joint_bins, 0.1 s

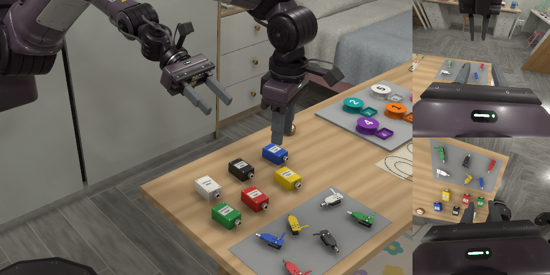R joints -14 136 -16 83 -59 48 -12, 410 -590 292, 0 0 -100, -94 -33 0, 32. L joints 94 -17 -100 75 -12 -4 -81, 381 -430 299, 6 -92 -38, -100 -7 0, 50. Torso joints 699. Camera -225 -1129 803, 54 65 -54, 77 -64 0

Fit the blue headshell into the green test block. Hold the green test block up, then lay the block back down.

128 128 128 128 128 128 128 75 128 128 127 128 129 128 128 116 120
